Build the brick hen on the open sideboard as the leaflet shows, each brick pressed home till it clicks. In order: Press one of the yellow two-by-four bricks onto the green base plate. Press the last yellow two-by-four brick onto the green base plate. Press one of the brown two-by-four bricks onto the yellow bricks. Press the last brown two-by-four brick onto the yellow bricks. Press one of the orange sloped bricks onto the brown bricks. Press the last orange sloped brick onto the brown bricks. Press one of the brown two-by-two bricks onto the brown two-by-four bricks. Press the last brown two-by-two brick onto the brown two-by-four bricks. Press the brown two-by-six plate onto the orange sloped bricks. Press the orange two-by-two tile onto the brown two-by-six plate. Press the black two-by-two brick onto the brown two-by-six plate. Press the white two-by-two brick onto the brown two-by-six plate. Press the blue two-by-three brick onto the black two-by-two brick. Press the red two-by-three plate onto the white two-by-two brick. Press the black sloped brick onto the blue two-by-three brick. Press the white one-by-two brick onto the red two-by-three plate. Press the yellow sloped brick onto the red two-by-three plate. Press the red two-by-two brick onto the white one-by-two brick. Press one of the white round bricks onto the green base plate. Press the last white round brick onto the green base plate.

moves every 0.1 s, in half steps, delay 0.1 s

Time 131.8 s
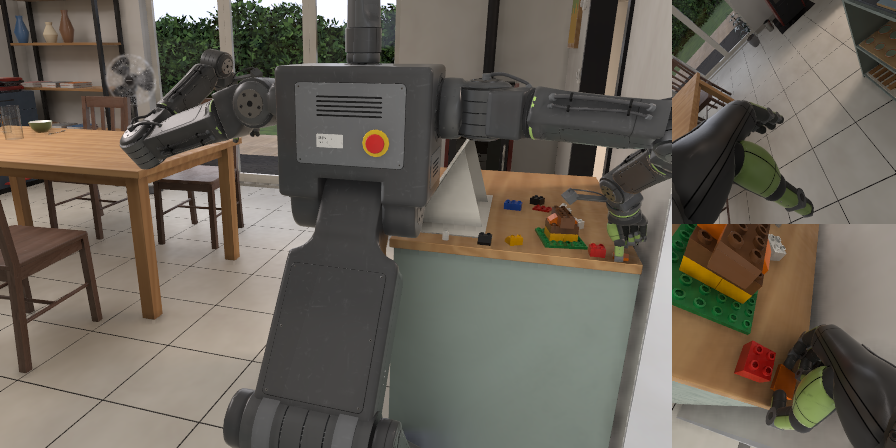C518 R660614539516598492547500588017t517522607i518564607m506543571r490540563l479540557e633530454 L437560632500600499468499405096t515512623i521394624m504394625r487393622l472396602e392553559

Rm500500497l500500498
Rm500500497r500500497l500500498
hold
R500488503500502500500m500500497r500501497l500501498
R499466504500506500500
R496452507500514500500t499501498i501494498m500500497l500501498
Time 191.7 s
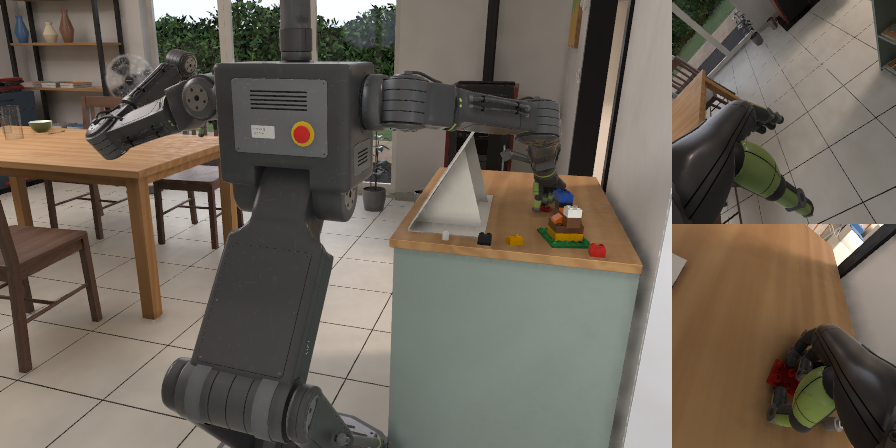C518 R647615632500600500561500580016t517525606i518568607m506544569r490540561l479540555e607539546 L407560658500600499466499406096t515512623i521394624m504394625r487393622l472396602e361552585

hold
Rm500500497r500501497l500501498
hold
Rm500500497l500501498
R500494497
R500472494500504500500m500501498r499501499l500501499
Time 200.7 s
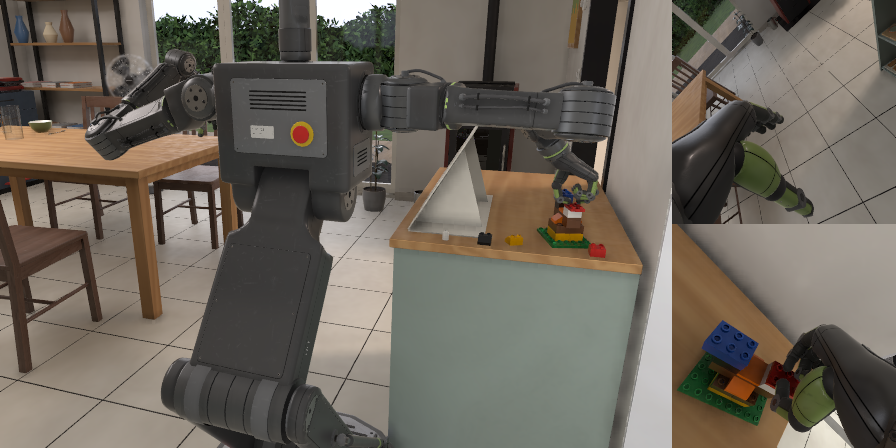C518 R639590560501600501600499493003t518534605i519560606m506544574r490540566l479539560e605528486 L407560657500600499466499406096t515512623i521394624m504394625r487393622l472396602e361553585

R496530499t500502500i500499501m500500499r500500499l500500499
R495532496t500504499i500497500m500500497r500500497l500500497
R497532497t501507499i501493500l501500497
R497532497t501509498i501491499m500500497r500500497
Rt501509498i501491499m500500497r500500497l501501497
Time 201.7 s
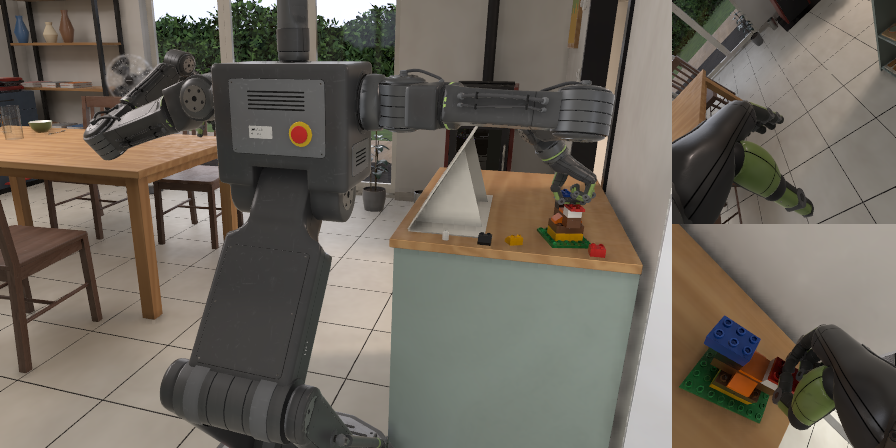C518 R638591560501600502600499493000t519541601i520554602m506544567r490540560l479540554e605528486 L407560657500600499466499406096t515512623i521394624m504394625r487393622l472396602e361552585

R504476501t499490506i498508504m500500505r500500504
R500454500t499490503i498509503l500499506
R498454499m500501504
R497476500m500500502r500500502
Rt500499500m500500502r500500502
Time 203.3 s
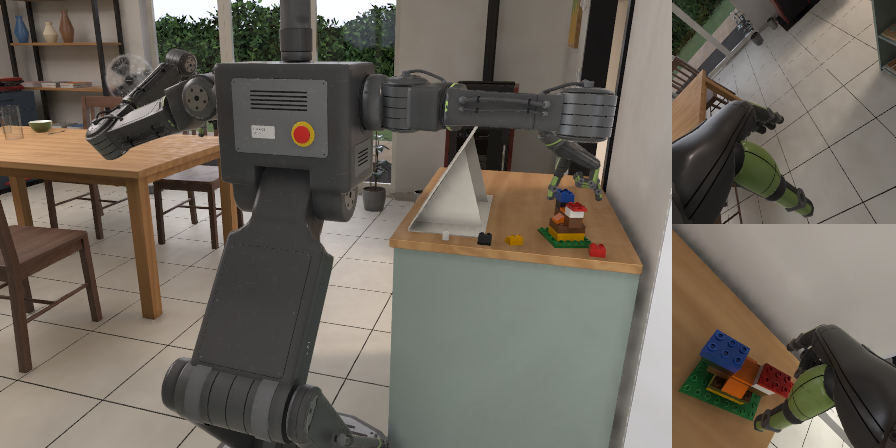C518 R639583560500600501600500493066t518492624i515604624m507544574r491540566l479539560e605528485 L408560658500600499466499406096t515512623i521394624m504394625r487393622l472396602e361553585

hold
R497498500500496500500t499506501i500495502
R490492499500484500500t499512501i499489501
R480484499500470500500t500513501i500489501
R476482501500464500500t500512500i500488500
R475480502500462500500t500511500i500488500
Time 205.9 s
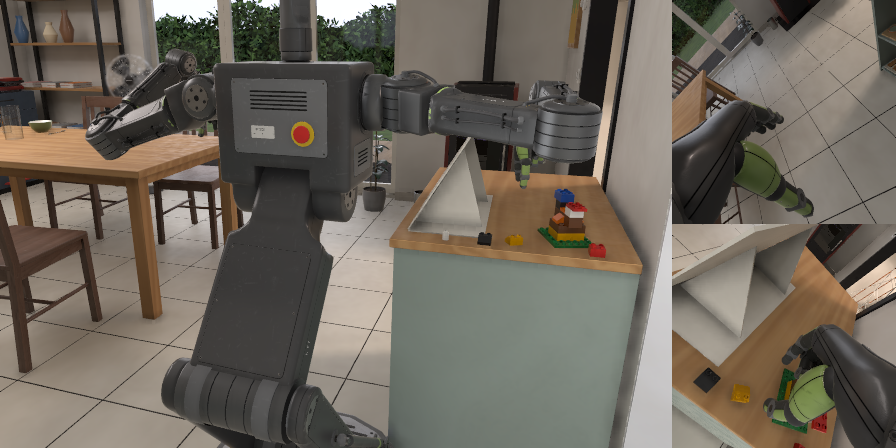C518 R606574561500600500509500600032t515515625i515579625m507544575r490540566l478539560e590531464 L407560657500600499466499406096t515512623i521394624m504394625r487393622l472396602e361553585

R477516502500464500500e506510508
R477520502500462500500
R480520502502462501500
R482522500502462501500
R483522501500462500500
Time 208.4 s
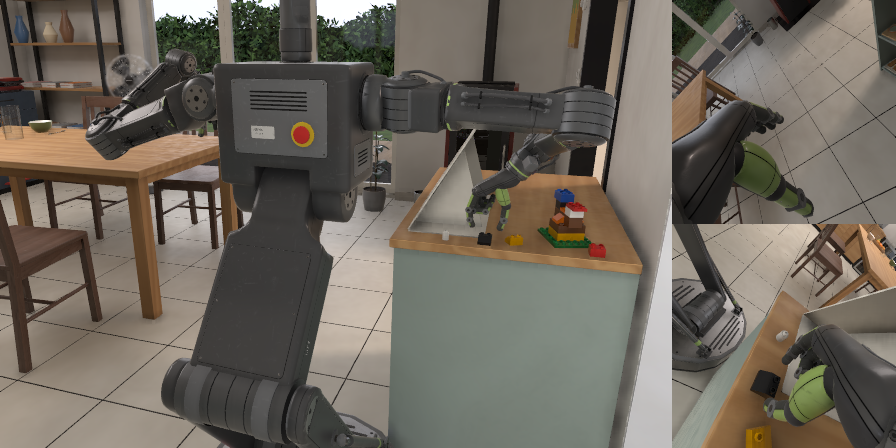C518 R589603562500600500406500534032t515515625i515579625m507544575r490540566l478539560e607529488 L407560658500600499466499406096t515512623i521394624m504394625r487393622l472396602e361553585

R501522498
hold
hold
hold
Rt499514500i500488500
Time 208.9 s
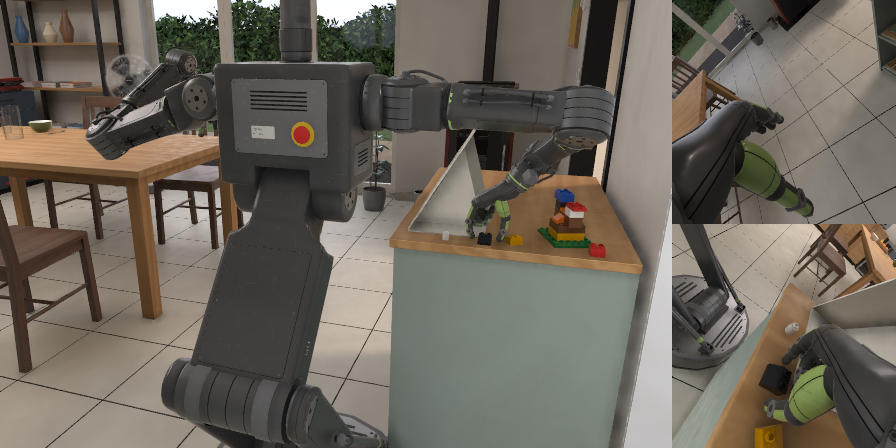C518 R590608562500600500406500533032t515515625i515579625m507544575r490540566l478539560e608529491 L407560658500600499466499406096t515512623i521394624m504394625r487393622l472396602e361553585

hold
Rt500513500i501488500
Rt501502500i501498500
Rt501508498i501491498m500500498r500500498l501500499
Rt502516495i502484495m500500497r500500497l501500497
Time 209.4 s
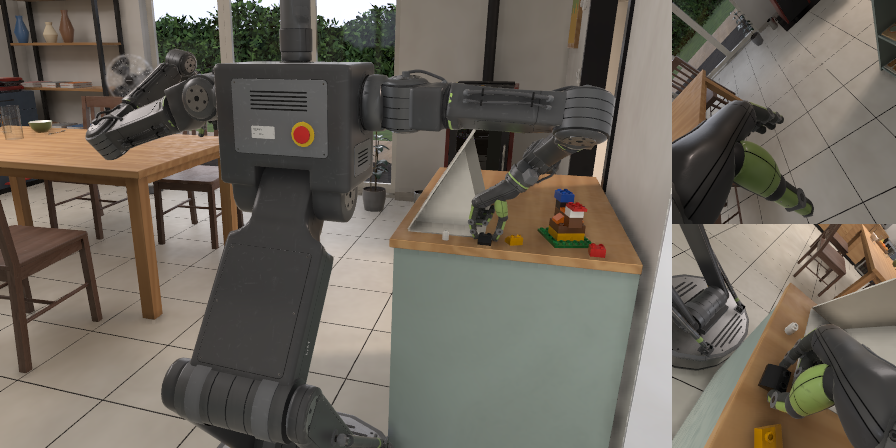C518 R590608562500600500406500533016t515525625i515569626m507544574r490540566l478539560e607529491 L407560658500600499466499406096t515512623i521394624m504394625r487393622l472396602e361553585

Rt502521493i503480493
Rm500500497r500500497
Rt502521494i503479494m500500497r500500497l501500498
Rm500500497l501500498
Rm500500497r500500497l500500498
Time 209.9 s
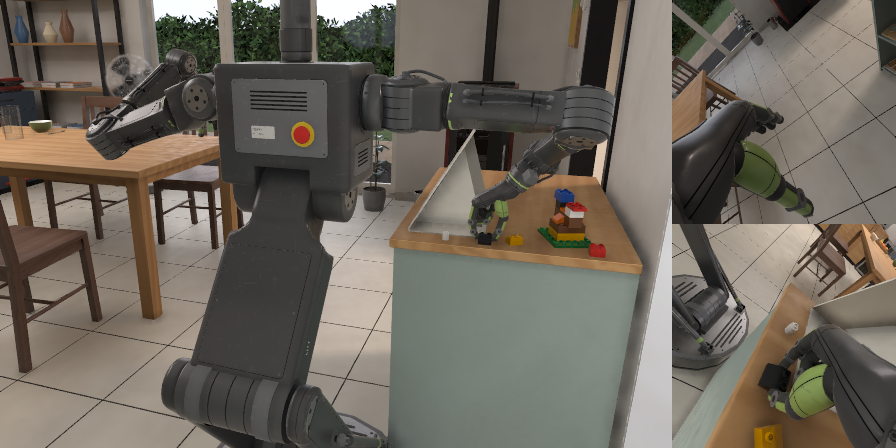C518 R590608562500600500406500533014t515527624i516568625m507544570r490540562l479539556e607529491 L407560658500600499466499406096t515512623i521394624m504394625r487393622l472396602e361553585

Rm500500497l500500498
hold
R500486500500502500500m500500497r500501497l500501498
R502464501500506500500
R506454502500514500500m500500497l500501498
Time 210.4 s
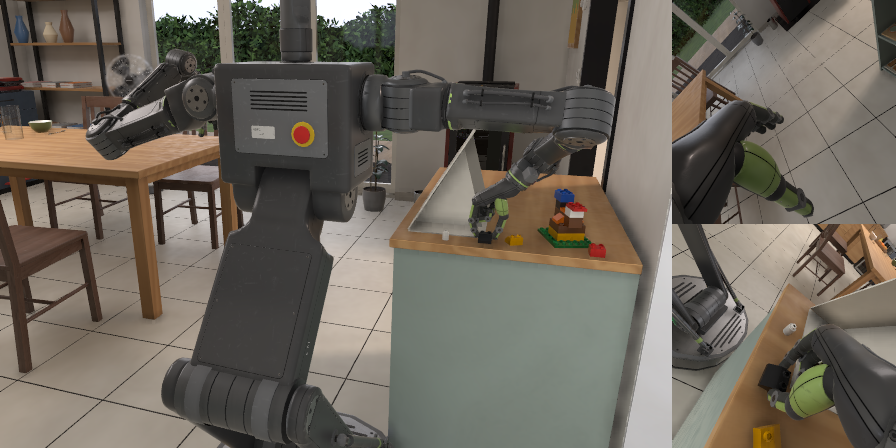C518 R590606562500600500406500534014t515527624i516567625m507544566r490540558l479540553e607529490 L408560658500600499466499406096t515512623i521394624m504394625r487393622l472396602e361553585

R510460503500526500500
R512470505500534500500m500501498r500501499l500501499
R513474503500538500500e480512465
R516476506500538500500
R516476506500536500500r499502499
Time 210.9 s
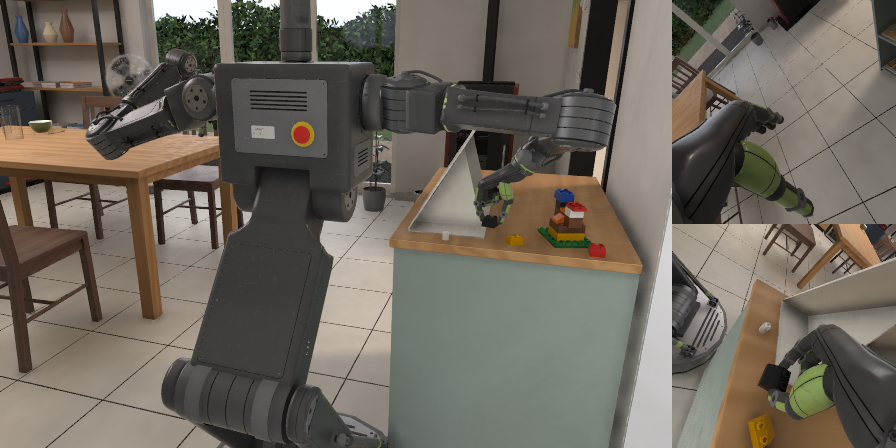C518 R593597563500600500419500559014t515527624i516567625m507545563r490542556l478541551e603530482 L407560658500600499466499406096t515512623i521394624m504394625r487393622l472396602e361553585

R516478506500536500500
R516476506500538500500
R518476507500538500500
R519478505500536500500
R518478507500536500500
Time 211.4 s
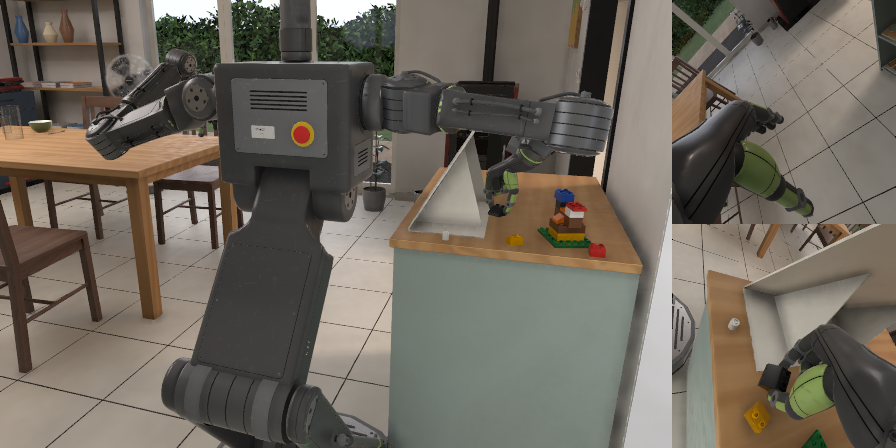C518 R598591565500600500445499583014t515527624i516567625m507545563r490543556l478542551e599531475 L407560658500600499466499406096t515512623i521394624m504394625r487393622l472396602e361553585

R520478507500538500500
R520480507500538500500
R520482507498536499500e492504491
R522482508498536499500
R524482509500536500500
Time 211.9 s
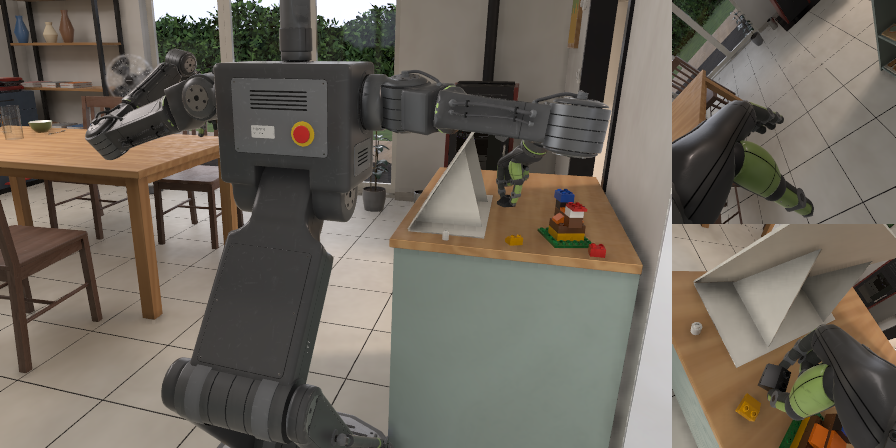C518 R603585567500600500477500597014t515527624i516567625m507545563r490543556l478542551e596531471 L407560658500600499466499406096t515512623i521394624m504394625r487393622l472396602e361553585

R524484509500538500500
R524484509500538500500
R524486509500536500500
R525488508500536500500
R526490509500538500500e505500507
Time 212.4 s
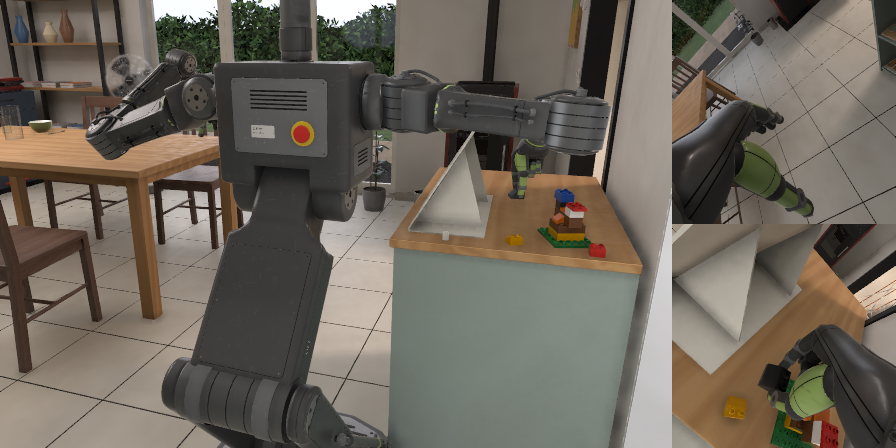C518 R610581569500600500511500599014t515527624i516567625m507545563r490543556l478542551e596530471 L407560658500600499466499406096t515512623i521394624m504394625r487393622l472396602e361553585

R526490509500538500500e507504511
R526492509498536499500e510500513
R526492509498536499500e511496515
R526494509500538500500e511500517
R527492512501538498500
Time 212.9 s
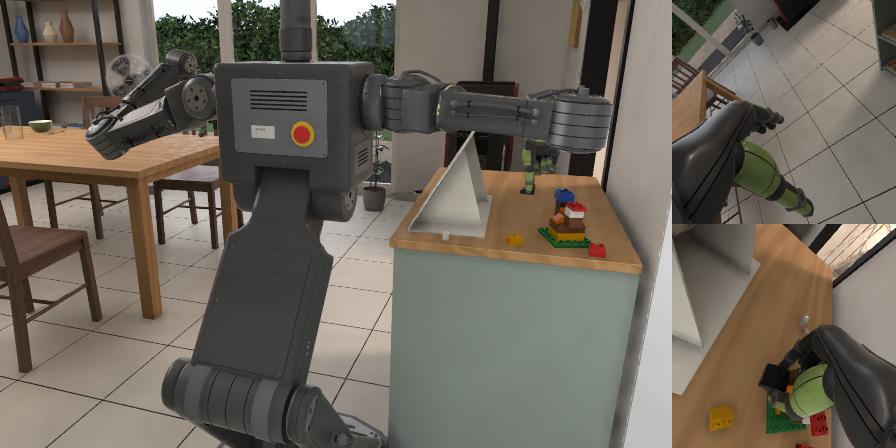C518 R617579572500600500545500589014t515527624i516567625m507545563r490543556l478542551e598530473 L407560658500600499466499406096t515512623i521394624m504394625r487393622l472396602e361553585

R526492509500538500500
R526494509500538500500
R526494509500536500500
R526492509498536499500
R528492510498538499500
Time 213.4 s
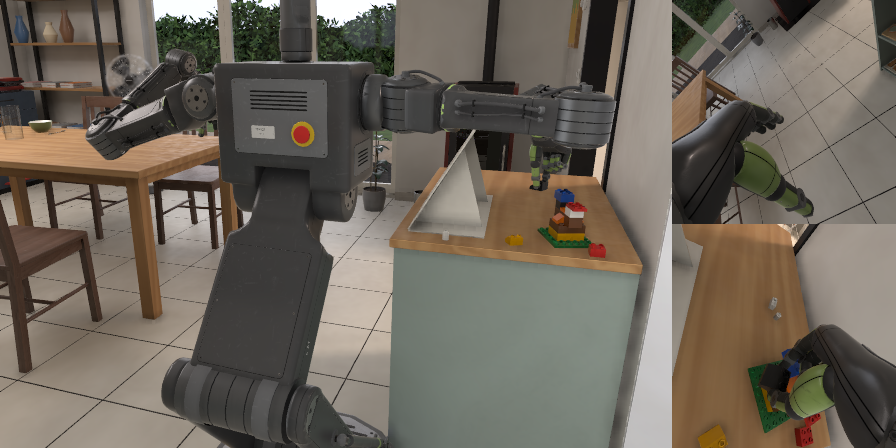C518 R624578574500600501573500568014t515527624i516567625m507545563r490543556l478542551e602529479 L407560658500600499466499406096t515512623i521394624m504394625r487393622l472396602e361553585

R526494509500538500500
R526494509500536500500
R526492509500536500500
R526492509500536500500
R526494509498536499500
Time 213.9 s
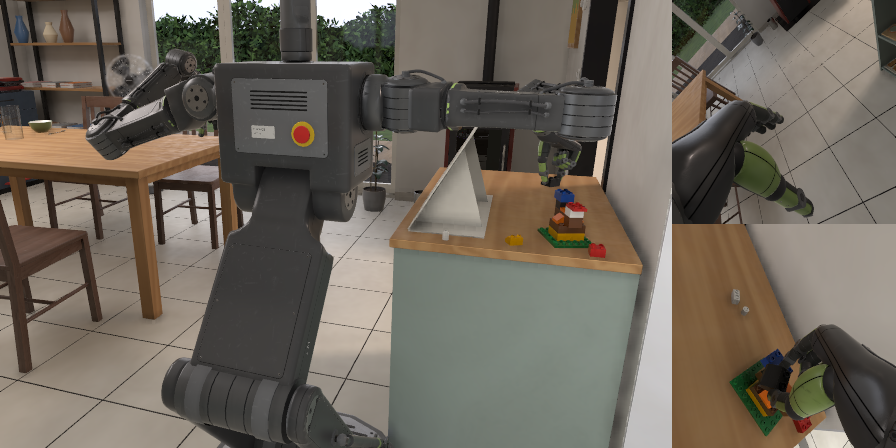C518 R632576577500600501592500539014t515527624i516567625m507545563r490543556l478542551e607527488 L408560658500600499466499406096t515512623i521394624m504394625r487393622l472396602e361553585

R526494509498538499500
R526494509500538500500
R525500508500536500500
R520508507498536499500
R515508504498528499500
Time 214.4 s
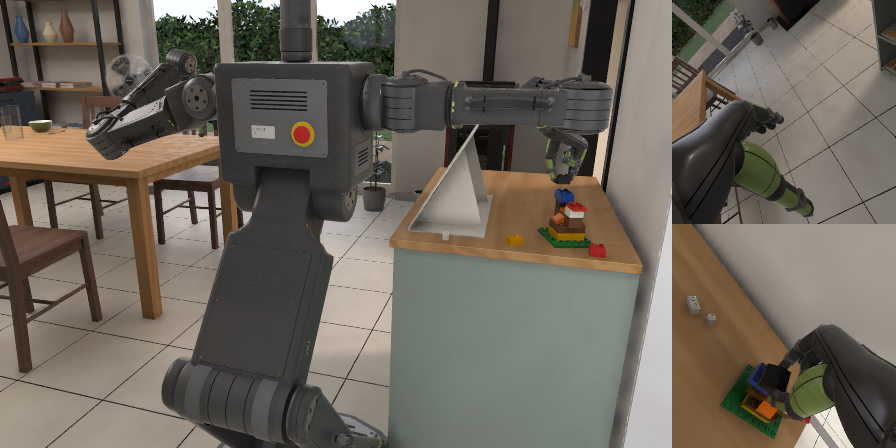C518 R639576579500600500600500504014t515527624i516567625m507545563r490543556l478542551e610526499 L408560658500600499466499406096t515512623i521394624m504394625r487393622l472396602e361553585

R507502501500514500500
hold
R498498499
hold
R500502500498496499500
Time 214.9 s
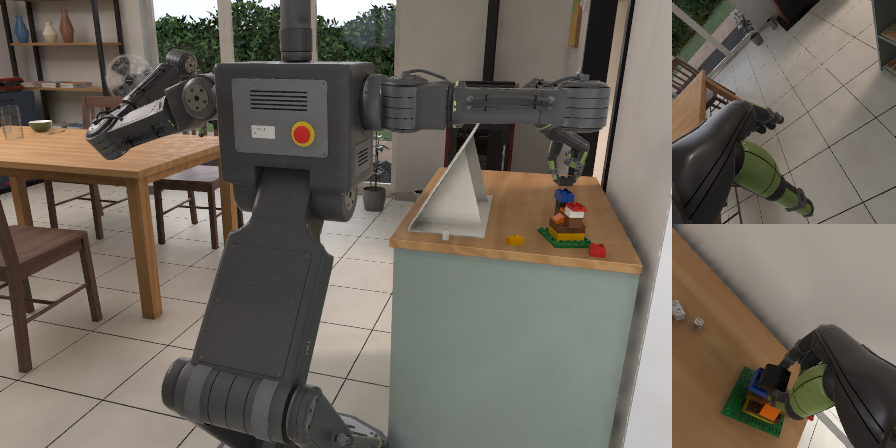C518 R640577580500600500600500495014t515527624i516567625m507545563r490543556l478542551e611526504 L408560658500600499466499406096t515512623i521394624m504394625r487393622l472396602e361553585

R501508498500492497500
R501510498501492498500
R500510497
R498506499
R500502500
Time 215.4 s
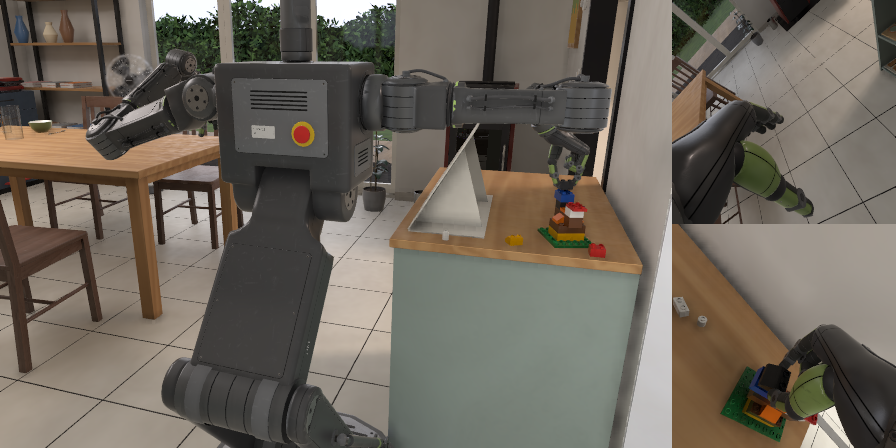C518 R641579580501600500600499499014t515527624i516567625m507545563r490543556l478542551e611526502 L408560658500600499466499406096t515512623i521394624m504394625r487393622l472396602e361553585

hold
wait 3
R500500500
R500502500
R498504499
R498504499
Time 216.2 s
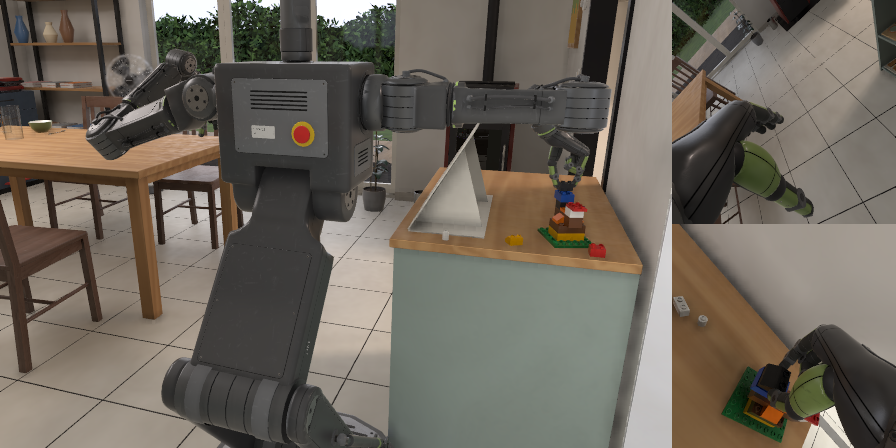C518 R641580580501600500600499499014t515527624i516567625m507545563r490543556l478542551e611527503 L408560658500600499466499406096t515512623i521394624m504394625r487393622l472396602e361553585

hold
R501504498
R501506498
R500506500
hold
hold
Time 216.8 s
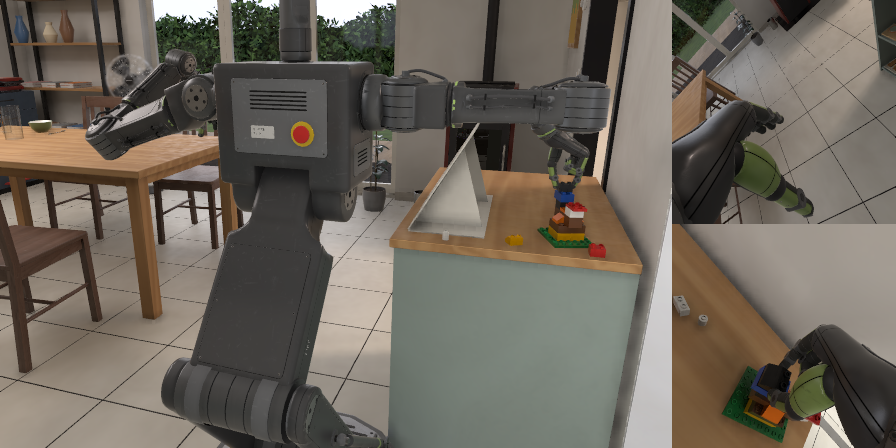C518 R641580580501600501600499499014t515527624i515567625m507545563r490543556l478542551e611527503 L407560658500600499466499406096t515512623i521394624m504394625r487393622l472396602e361553585

R500508497t503531488i505470487m500500501
R500514497t504537484i506464483
R498520499t504538483i507463482
R497520497
R498522496m500500499
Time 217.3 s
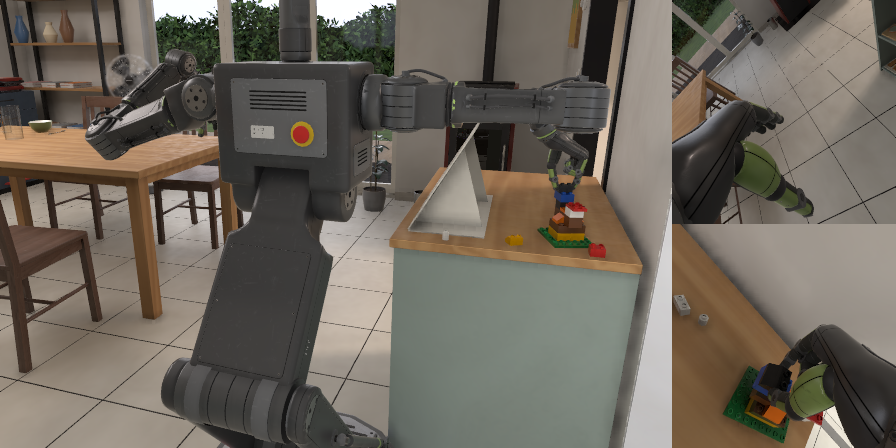C518 R641581580502600501600498499013t515528624i515567625m507545563r490543556l478542551e611527503 L407560658500600499466499406096t515512623i521394624m504394625r487393622l472396602e361553585

R498526496
R498528496
hold
R500530494
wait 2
R506498500t502519494i504479494
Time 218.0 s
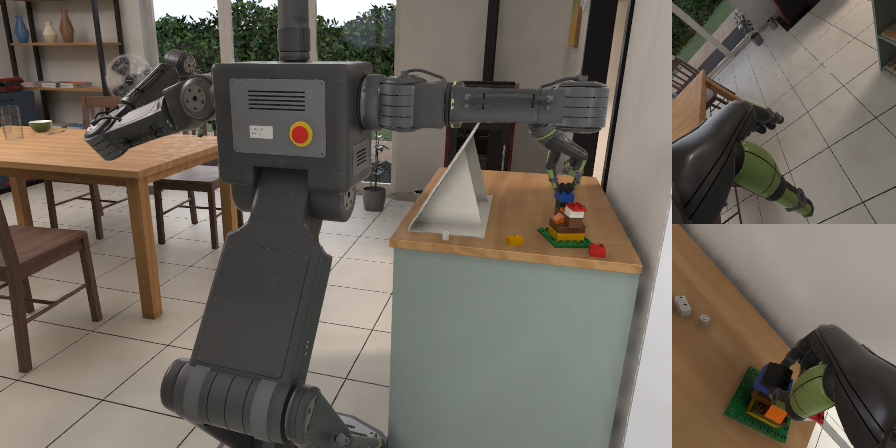C518 R640582580503600502600497499012t515529623i515569625m507545562r490543556l478542551e611527502 L407560657500600499466499406096t515512623i521394624m504394625r487393622l472396602e361553585

R506492500t500499500i500499500
Rt500498500i500502500
R498496499t500497500i499504500
R498492499t500489500i500511500m500499503r500499502l500499502
R498490499t500487500i500513500m500499507r501497503l500499504
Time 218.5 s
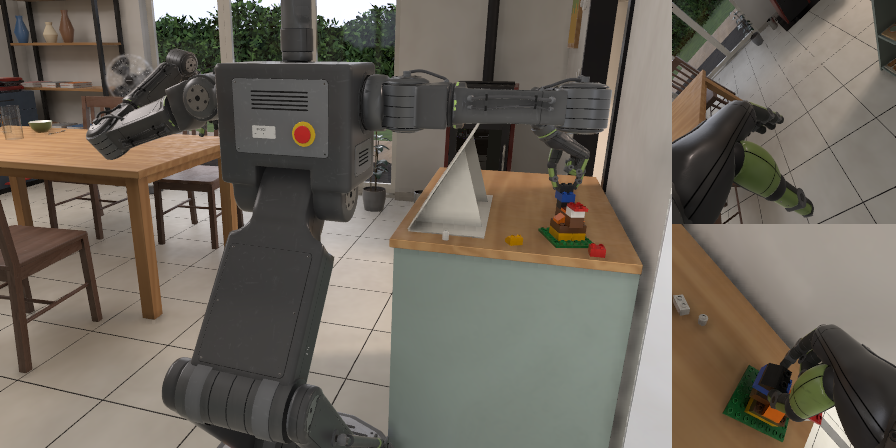C518 R641581580501600500600499499017t515525624i515571625m507545562r490543556l478542551e611527503 L408560658500600499466499406096t515512623i521394624m504394625r487393622l472396602e361553585

R500482500t500490500i500507500m500499509r500499505l500499503
R503472503500498500500t500497500i500501500r500499503l501499505
R510476519500490500500i500497500m499500505r500501505
R516488537500480500500r500499505l501499504
R521500552500472500500r500499505
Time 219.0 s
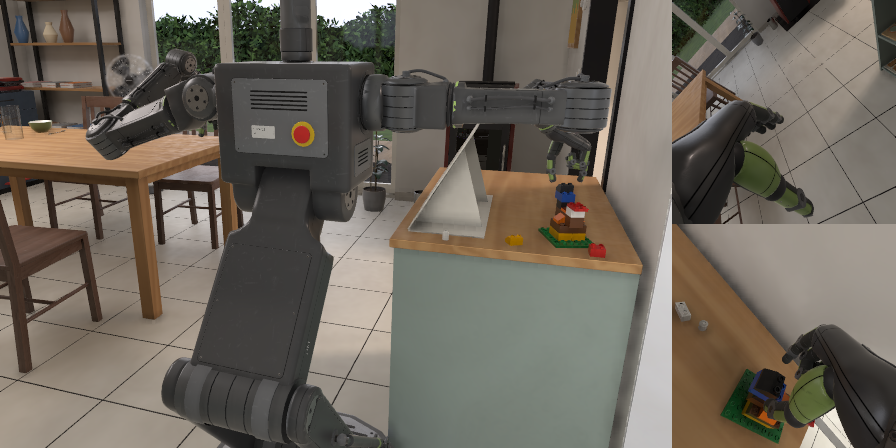C518 R642576582501600500600499502032t515515624i515580625m507543572r490541561l478540557e611526503 L408560658500600499466499406096t515512623i521394624m504394625r487393622l472396602e361553585

R525508560499468502500m500500501
R528512563500466503500
R529512561502464501500
R528514560501464498500
R527516562500464500500
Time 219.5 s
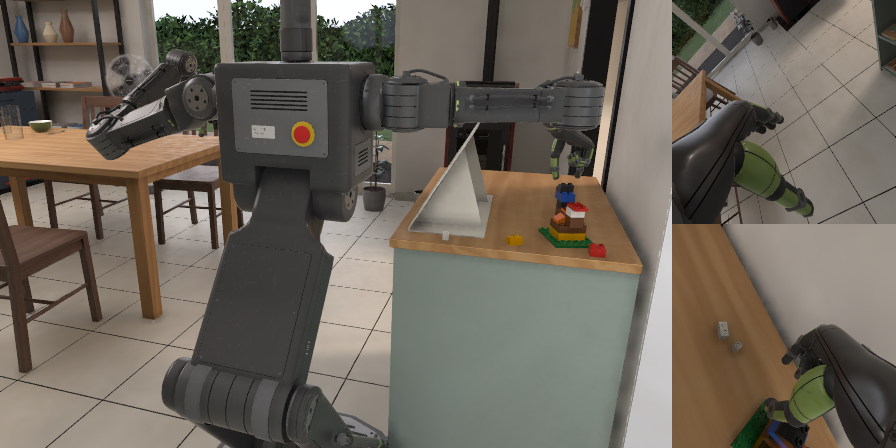C518 R649579598499600500595501532031t515515624i515579625m506543574r490540566l479539559e613527513 L408560658500600499466499406096t515512623i521394624m504394625r487393622l472396602e361553585

R528518560502464501500e503500547
R526522559502464501500e498502548
R525528555501466498500e497508550
R523536553501466498500
R523540548500464500500
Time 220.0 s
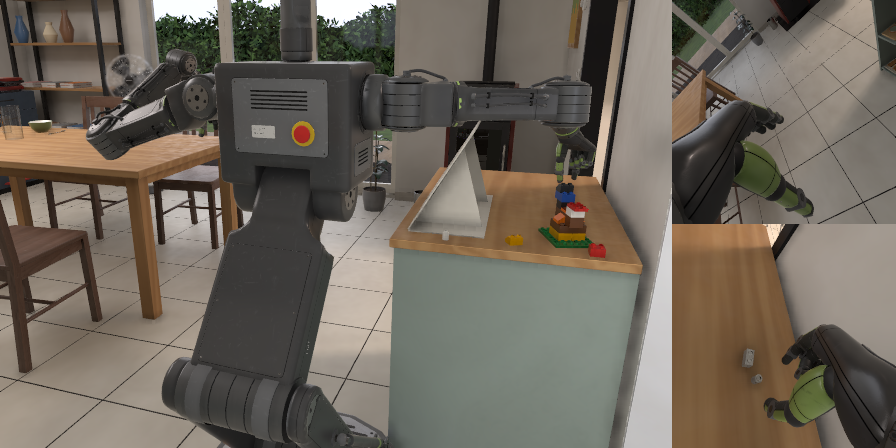C518 R656585614499600499579502561031t515515624i515579625m506543574r490540566l479539559e613528527 L408560658500600499466499406096t515512623i521394624m504394625r487393622l472396602e361553585

R521542546502464501500
R516544537502468501500
R511540525501474498500
R507522511501484498500
hold
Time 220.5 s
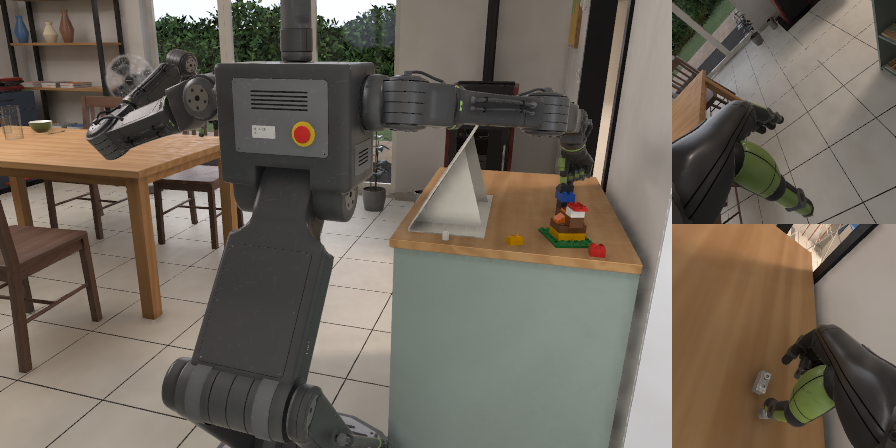C518 R661597626498600498557502582031t515515624i515579625m506543574r490540566l479539559e609535542 L408560658500600499466499406096t515512623i521394624m504394625r487393622l472396602e361553585

R498498499
hold
R498502499
R496522499500500497500
R493542499501500496500
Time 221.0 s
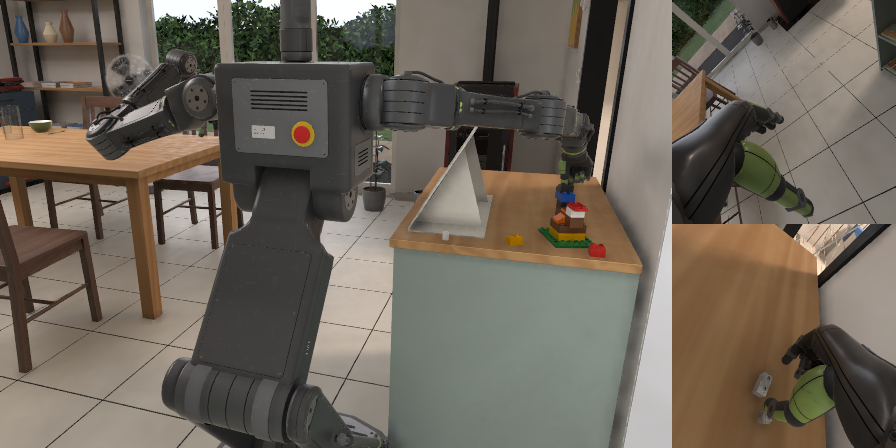C518 R661598626498600499555502584031t515515624i515579625m506543574r490540566l479539559e609536544 L408560658500600499466499406096t515512623i521394624m504394625r487393622l472396602e361553585

R494544498503500497500
R500534497
R500520497
hold
hold
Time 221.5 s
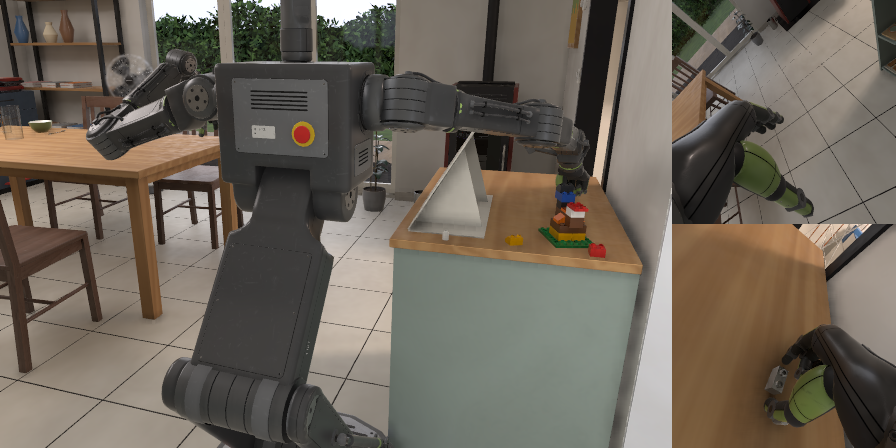C518 R661608626500600499555500584031t515515624i515579625m506543574r490540566l479539559e608541544 L408560658500600499466499406096t515512623i521394624m504394625r487393622l472396602e361553585

hold
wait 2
Rt500512500i500488500
hold
Rt500511500i500488500
Rt500510500
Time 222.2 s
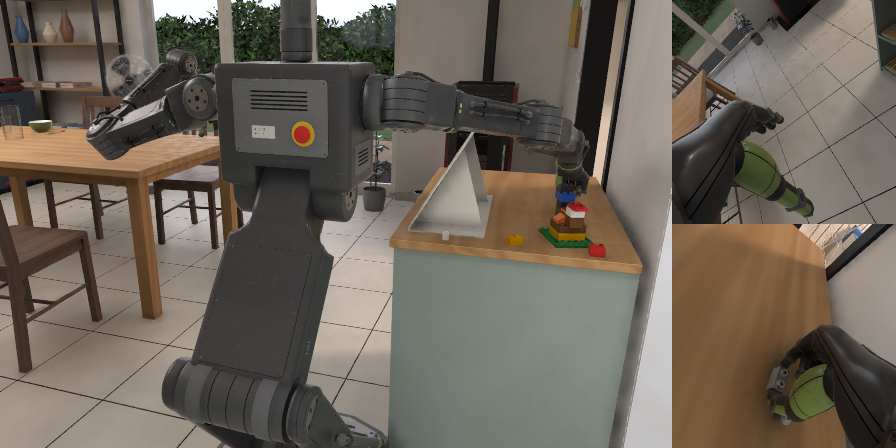C518 R661608626500600500555500584017t515524624i515569625m506543574r490540566l479539559e608541544 L408560658500600499466499406096t515512623i521394624m504394625r487393622l472396602e361553585

Rt500501499i501496499
Rt501509497i502488496m500500498r500500498l500500499
Rt501516495i503480494m500500497r500500497l501500497
Rt502520494i503480494m500500497
Rt502521494m500500497r500500497
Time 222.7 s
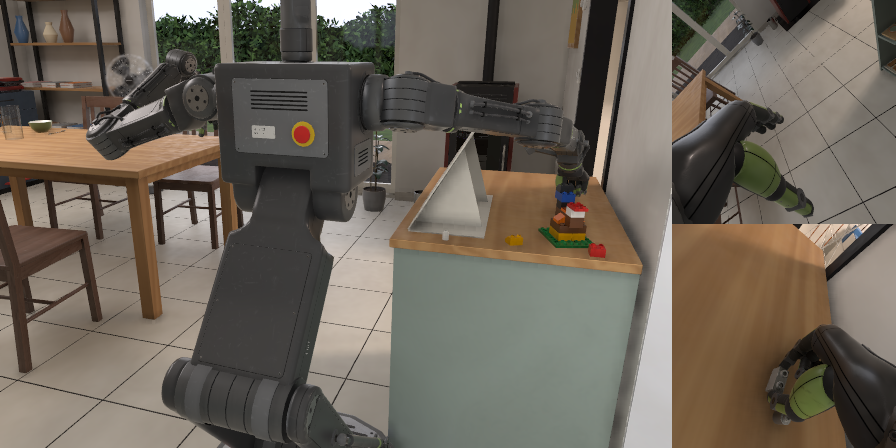C518 R661608626500600500555500584015t515525624i515566625m506543572r490540564l479539557e608541544 L408560658500600499466499406096t515512623i521394624m504394625r487393622l472396602e361553585

Ri503481494m500500497r500500497l501500498
Rm500500497l500500498
Rm500500497r500500497l500500498
Rm500500497l500500498
R498484496500502500500m500500497r500501497l500501498
R498458493500504500500
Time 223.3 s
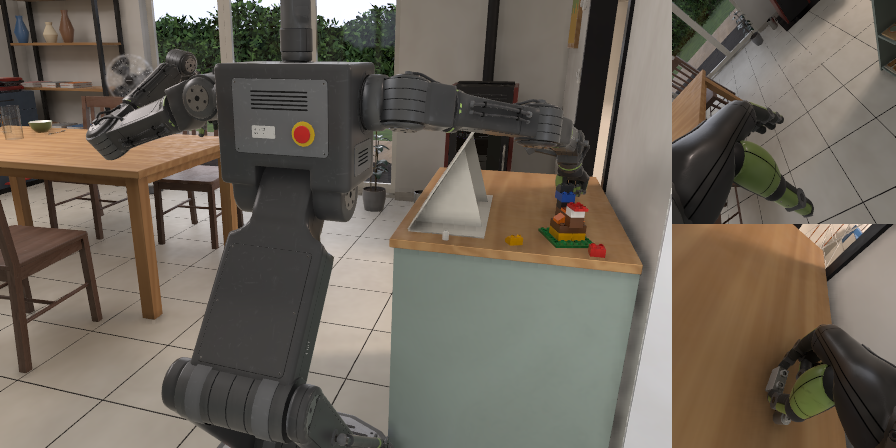C518 R660608626500600500555500584014t515525624i516566625m506544567r490540560l479539554e608541544 L408560658500600499466499406096t515512623i521394624m504394625r487393622l472396602e361553585

R494436476500512500500t503521494m500501497r500501498l500501498e518458457
R485428456500524500500e521446431
R482428438500532500500e519454419
R480430431502536501500m500501499r500501499l500501499
R485440425500536503500
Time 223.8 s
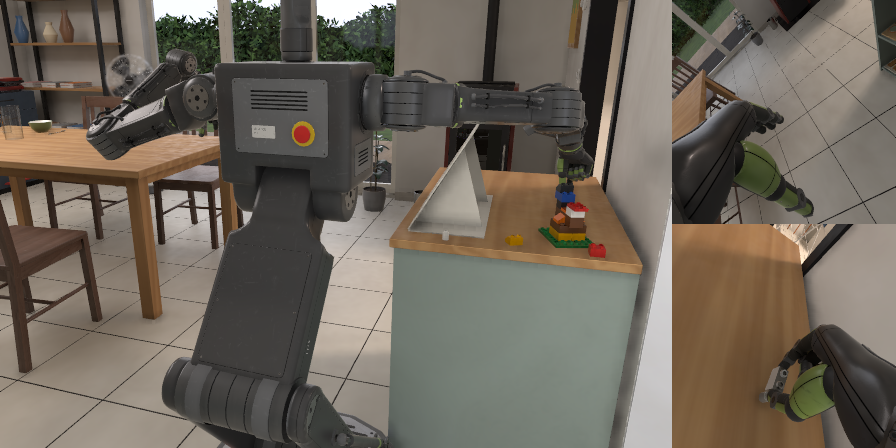C518 R658593618501600500568499574015t516526624i516566625m506545563r490541557l478541552e612530530 L408560658500600499466499406096t515512623i521394624m504394625r487393622l472396602e361553585

R493450418499536502500
R504464412499536502500r499501499
R516476406499534502500
R516486404499534502500
R505488405500536500500
